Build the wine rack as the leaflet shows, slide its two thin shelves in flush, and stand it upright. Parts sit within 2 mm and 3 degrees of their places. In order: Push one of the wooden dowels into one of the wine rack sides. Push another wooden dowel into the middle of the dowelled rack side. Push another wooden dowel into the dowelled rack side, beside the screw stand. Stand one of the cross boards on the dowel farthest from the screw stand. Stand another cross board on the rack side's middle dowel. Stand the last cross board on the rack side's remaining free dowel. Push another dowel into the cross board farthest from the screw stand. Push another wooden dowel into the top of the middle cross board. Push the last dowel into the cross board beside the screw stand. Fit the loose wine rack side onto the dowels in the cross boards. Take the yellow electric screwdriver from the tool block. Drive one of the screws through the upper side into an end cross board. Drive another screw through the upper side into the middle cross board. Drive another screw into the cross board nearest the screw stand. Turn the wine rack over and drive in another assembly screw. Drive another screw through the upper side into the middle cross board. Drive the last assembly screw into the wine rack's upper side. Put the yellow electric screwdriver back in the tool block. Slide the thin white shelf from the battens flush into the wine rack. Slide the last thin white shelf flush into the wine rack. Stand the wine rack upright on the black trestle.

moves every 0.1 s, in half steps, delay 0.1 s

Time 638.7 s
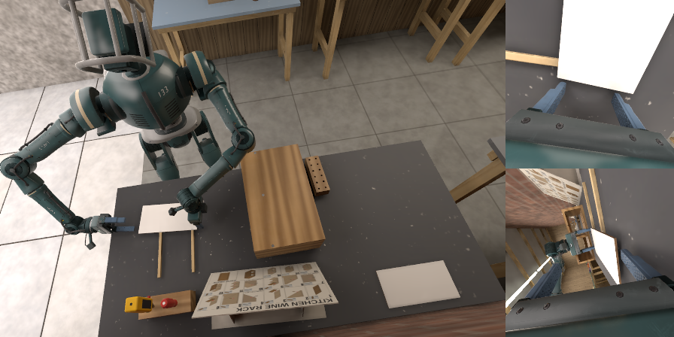C561 R342757331599516506484599499110e263687365 L413774342500600500495500600085e467699390

hold
hold
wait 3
R500502500
R500504500
R500506500
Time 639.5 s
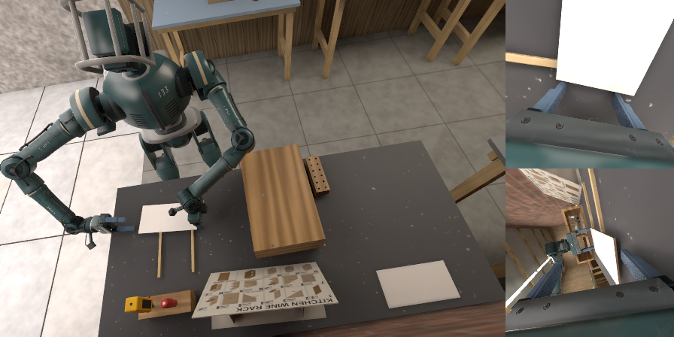C561 R342757331599516506484599499110e263687365 L413775342500600500496500600085e467699390

R500506500
R500504500
R502504499
R502504499
R500506500
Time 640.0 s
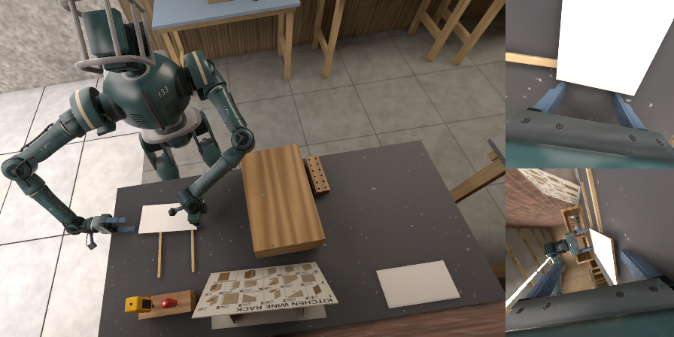C561 R342758331599516506484599500110e263688365 L413775342500600500496500600085e467699390

hold
R500500500
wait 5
R506500500
R514500501 L497500500
R525500502
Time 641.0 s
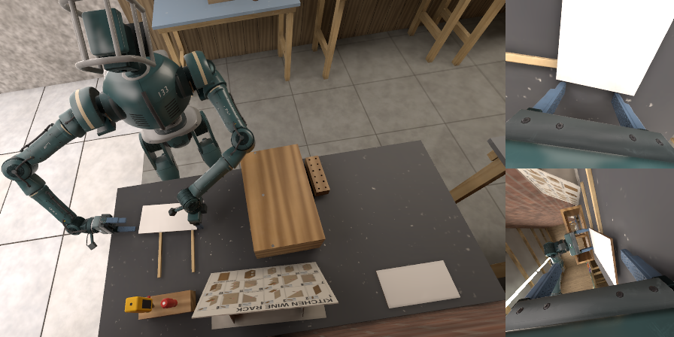C561 R342758331599516506484599499110e263688364 L413775342500600500496500600085e467699390

R534500502 L497500500
R541500501498500501500 L497500500
R544500501 L494500500
R548500503 L494500500
R548500503 L494502500
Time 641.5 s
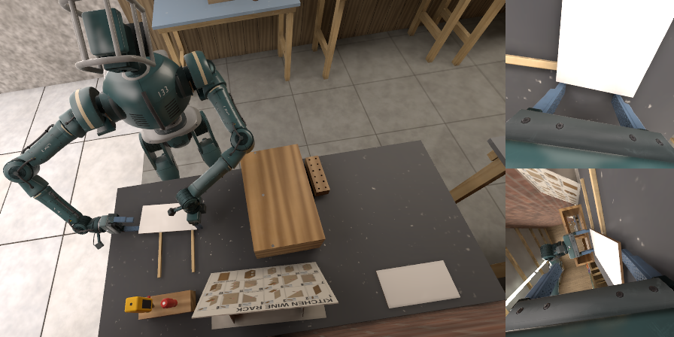C561 R351758331598517506483599499110e265690363 L412775342500600500496500600085e466699390

R551500503 L494500500
R549500502 L494500500
R540500503 L494500500
R531500502 L494500500
R517500501
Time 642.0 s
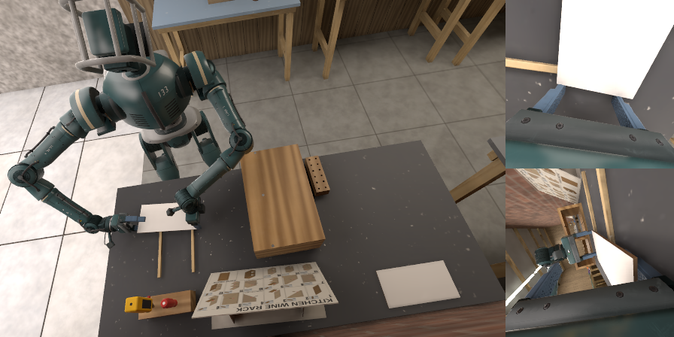C561 R362758332598517506483599499110e269692359 L411775342500600500496500600085e465700389

hold
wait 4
R499502498
hold
hold
R499502498500500500460 L506500500
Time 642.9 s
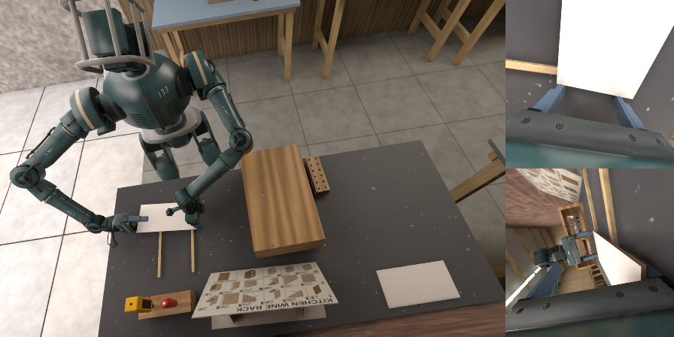C561 R365758332599516506484599499110e270693359 L410775342500600500496500600085e465700389

R500502500500500500460 L510498499
R500500500500500500460 L516488500
R500498500500500500460 L520470501
R500500500498500501460 L524442503
R502502499498500501460 L524418503
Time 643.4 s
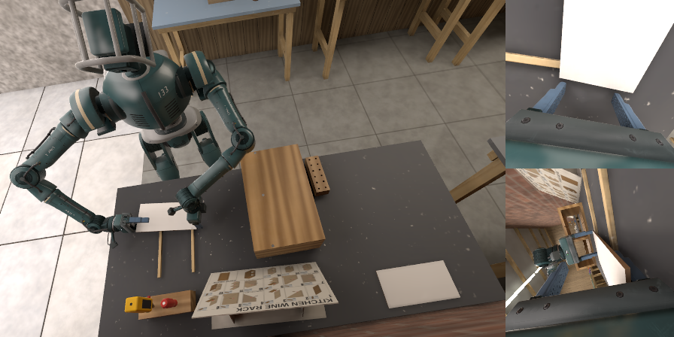C561 R365758332599516506484599499079e270693359 L413772342500600500496500600085e468698390

R503502500500500503460 L527400503
R503502500501500504460 L530394503
R501504502500500506460 L534392502
R501504502500500506460 L540396503
R503504500500500506466 L549400505
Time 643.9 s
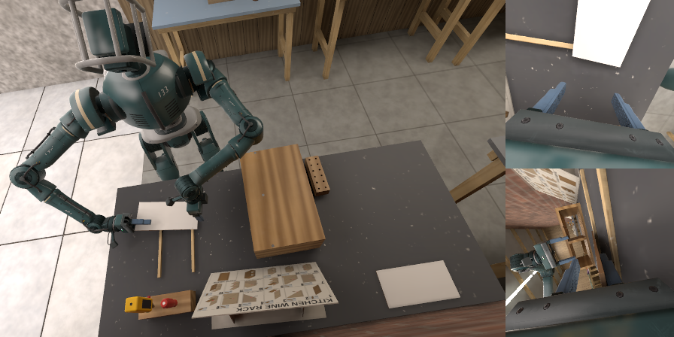C561 R365759332598519506481598499034e270693359 L421747342500600499495501600085e476685392

R503504500500500506500 L558406505
R503504500500500506500 L568410504
L572416506
L575418506
R500502500 L573420505
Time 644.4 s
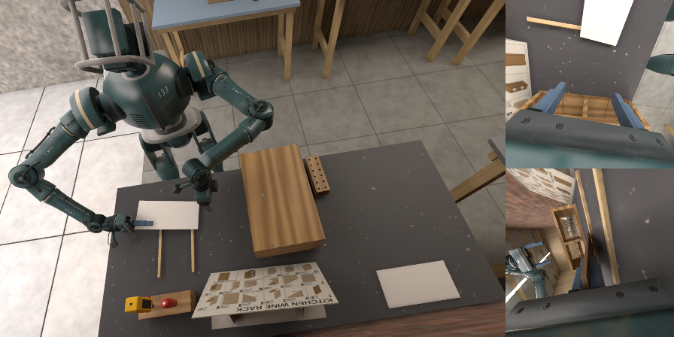C561 R366760332597523506477597498005e270692358 L436723343500600500495500600085e486673400

L561432503
L547450502
L525474502
L508490501
L500500500
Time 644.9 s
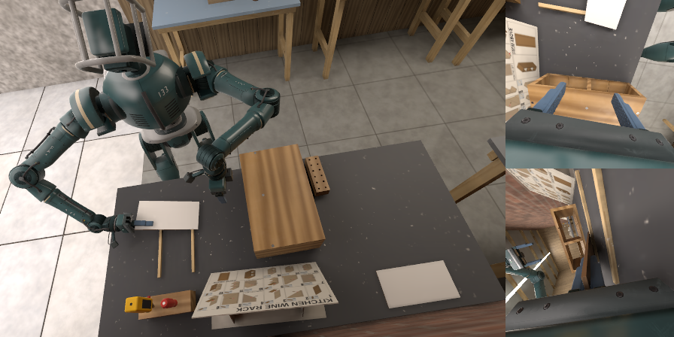C561 R366760332597523506477597498005e270692358 L450707344500600500495500600085e491667406

hold
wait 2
R500480500 L515498514500500506503
R500460500e487474506 L534496529498498510509
R503448500e485470508 L554494546498494515500
R504450502499498498500e484476512 L564492555497492518507
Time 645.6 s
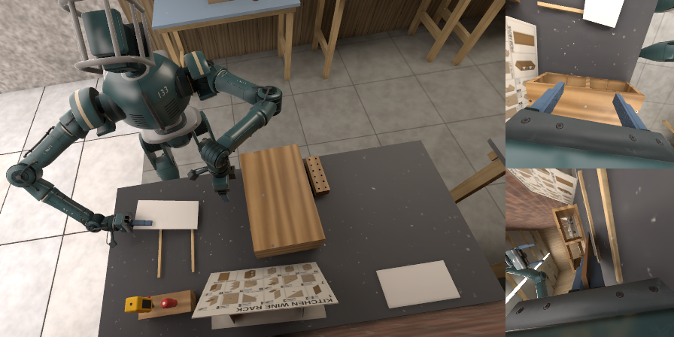C561 R365758332597524506477597498005e268690359 L452707346498600500495500600091e494667410

R512462508489496496500e493486504 L570492558499492520500
R526470514475492493500e500500500 L571492560500492521506
R544470523460488487500e506508495 L570494558500492521500
R553466528451484484500e510516494 L566498557499492520503
R557462532446482484500e513518491 L550522544498494515500
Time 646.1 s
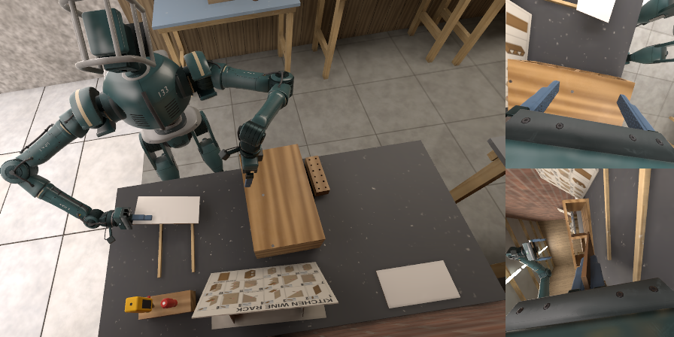C561 R371747335598521507481596481005e267687360 L471705362479598497487500599107e505671432

R557464532446482484500 L531542529498496510500
R557466532446482484500 L513548515500498506500
R556470531446482484500 L502538506501498502500
R557476532446482484500 L497520500
R557484532446482484500
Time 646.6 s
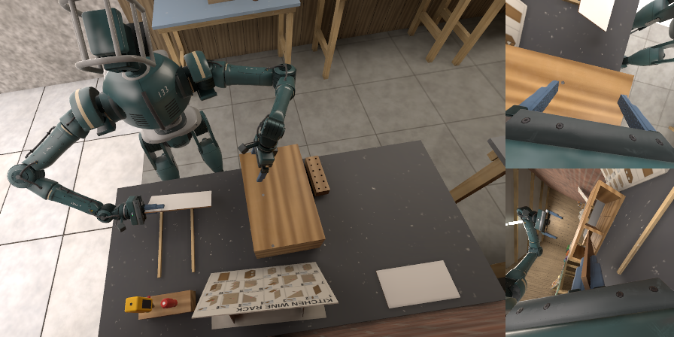C561 R385738343598511515501576436005e271692357 L478713369471596495483500599110e507675444

R556492533446482484500
R556500533446484484500e538530480
R556504533444484482500 L500500500
R557510532444482485500
R559524531448484487500
